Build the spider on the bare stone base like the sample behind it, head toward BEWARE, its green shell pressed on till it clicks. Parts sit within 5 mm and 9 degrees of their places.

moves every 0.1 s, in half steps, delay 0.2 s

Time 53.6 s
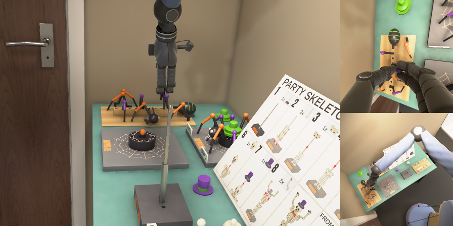C522 R501581518503593536520534408000t500488677i515511679m485512678e522449396

R476486400499514502500
R475486402499514502500
R474486401498516503500
R475488399498516503500e512498420
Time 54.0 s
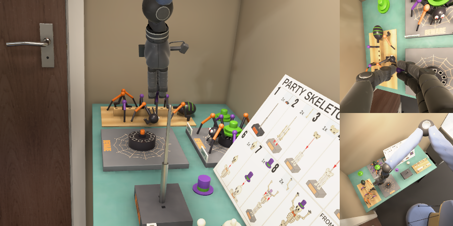C522 R496578496505593536510535407000t500488677i515511679m485512678e527446379

R475488402499514502500e509498421
R475490405499514502500e507504419
R477496409499514502500e507526417
R481508424499512502500e506544418
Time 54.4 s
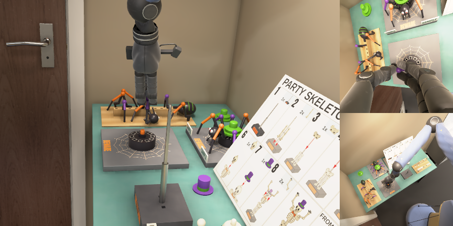C522 R491576474508593535498536407000t500488677i515511679m485512678e529445360

R484522439499508502500
R490532461
R493534479500502500500
R495530491
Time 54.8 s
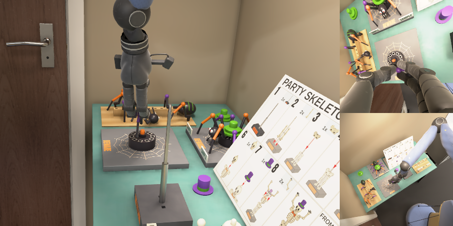C522 R488579458509593535491536407000t500488677i515511679m485512678e530452345

R497522498
R497514500
R496510499
R496506499
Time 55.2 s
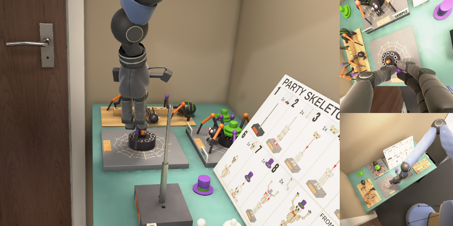C522 R488586457510593535490536407000t500488677i515511679m485512678e530457343

R497502500
hold
hold
hold
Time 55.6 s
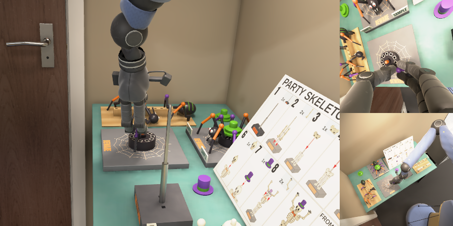C522 R488588457510593535490536407000t500488677i515511679m485512678e531458344

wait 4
R498500499
R500502497
R501502496
R501500498
R500500500
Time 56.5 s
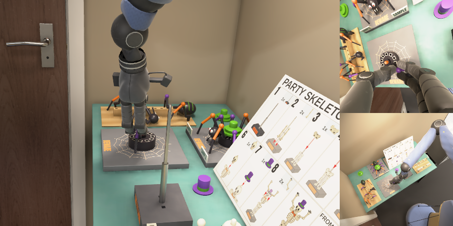C522 R488588456510593535490536407000t500488677i515511679m485512678e530458343

R497502500
R496504499
R497504500
R497502500e500498500
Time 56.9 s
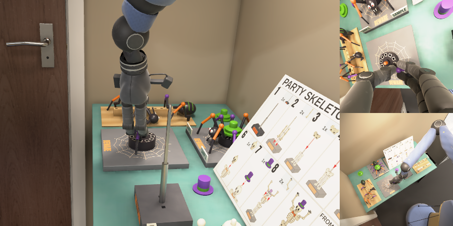C522 R488589456510593535490536407000t500488677i515511679m485512678e531459343

R497500500
hold
hold
hold
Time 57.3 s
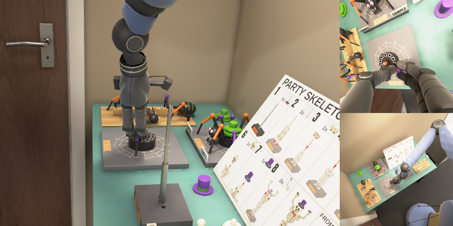C522 R488590456510593535490536407000t500489677i515511679m485512678e531458344

R497502500
R497506500
R497506500
R497506500
R497504500
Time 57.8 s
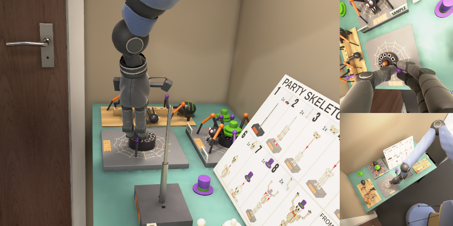C522 R488591456510593535490536407000t500489677i515511679m485512678e531459344

R497502500
hold
hold
hold
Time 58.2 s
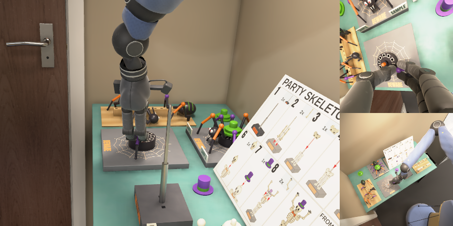C522 R488593457510593535490536407000t500489677i515511679m485512678e531460345

Rt500502499i500499499m500499499
Rt500496499i500504499m500504499
Rt500491500i500509500m500508500
Rt500489500i500510500m500509500
Ri500509500m500508500
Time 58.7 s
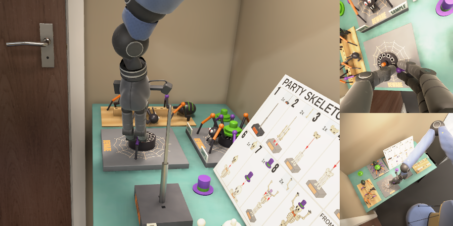C522 R488593457510593535490536407004t500487676i515512678m485513678e531460345

Rm500504500
Ri500502500
hold
hold
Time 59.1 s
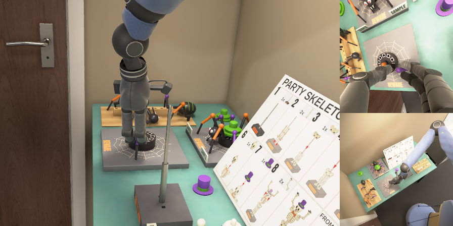C522 R488593457510593535490536407023t500477677i515522678m485522678e531460345

hold
R497492498
R495484493
R494474498500498500500
R493468512498498499500
R494470533494492498500
R495480555491482495500
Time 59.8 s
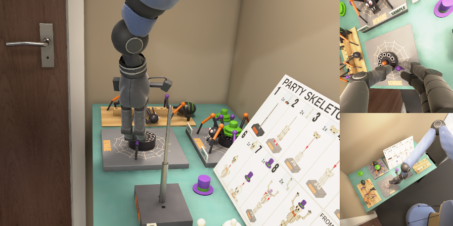C522 R488590456509593535491536407023t500477677i515522678m485522678e531459343

R498490562489474494500e497478579
R496498558487470495500e493478586
R497498553485466496500
R498500552487466495500
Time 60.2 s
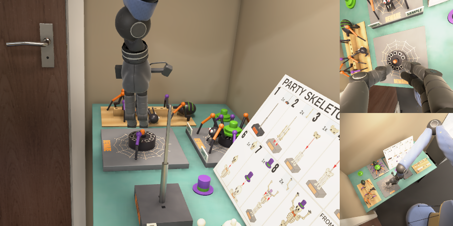C522 R488586466508595531503530405023t500477677i515522678m485522678e530454357

R498500552487466495500
R497500553485466496500
R495500555487466497500
R495500555488466499500e478488577
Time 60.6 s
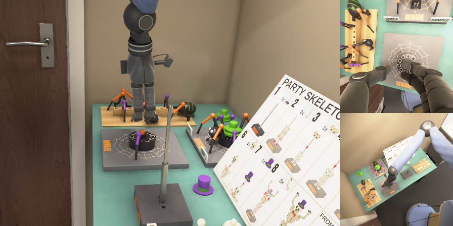C522 R487587478504598521529519406023t500477677i515522678m485522678e528450376

R498500552488464499500
R498500552487464500500
R497500553489466501500
R495502555489466501500
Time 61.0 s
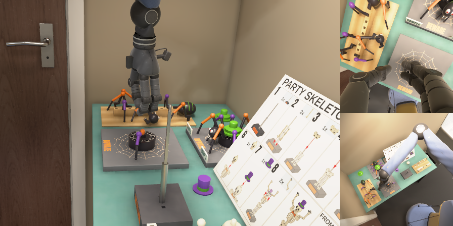C522 R487588490501599512554510416023t500477677i515522678m485522678e523447393

R497502553489464501500
R497500553490464503500
R497500553490466503500
R498502552489466504500
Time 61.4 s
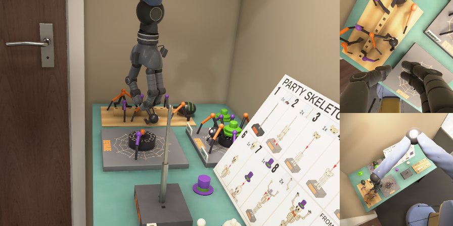C522 R487588502497600502575504433023t500477677i515522678m485522678e516446410

R498502554491466505500
R498502554491466505500e457526568
R498502552491468505500e454534568
R497504549492472507500
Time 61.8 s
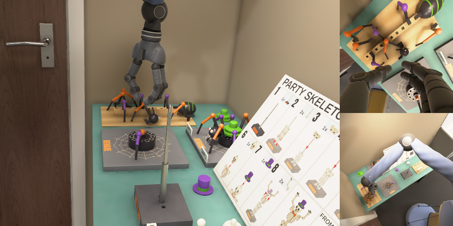C522 R487589514494600493589502455023t500477677i515522678m485522678e506446427

R496502550496478505500
R496506548498486503500
R496506540497492500500
R497508530
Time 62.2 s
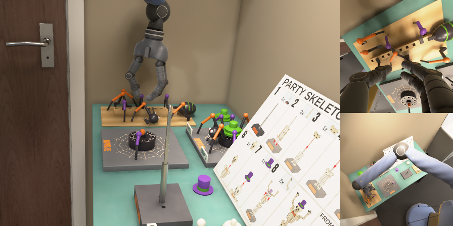C522 R487590525491599486597505476023t500477677i515522678m485522678e496450441

R496508518501500498500
R497508508
R497506500
R496504499
